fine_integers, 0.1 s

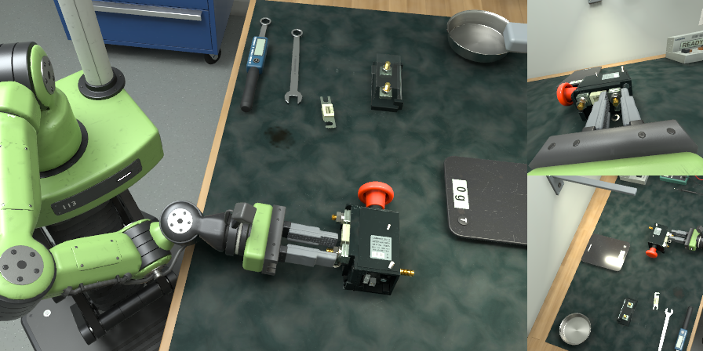R 488 259 959, 71 70 -8, 70 -71 1, 24. Camera 739 -54 1672, -47 36 -80, 60 80 0
48837,25934,95932,-18436,-7654,-17124,2355

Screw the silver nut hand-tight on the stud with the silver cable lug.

48679,26086,95917,-17884,-11948,-19432,2354
